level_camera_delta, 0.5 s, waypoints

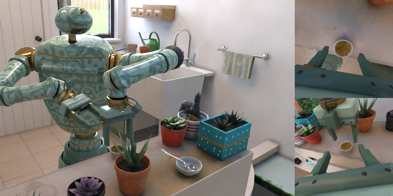R -168 392 838, 81 41 -42, -46 1 -89, 74. L -81 432 790, 2 100 -2, -79 0 -61, 78. Camera 476, 1 33 94, 100 -4 0

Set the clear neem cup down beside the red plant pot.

R500500500500500500500 L500556503500513501500
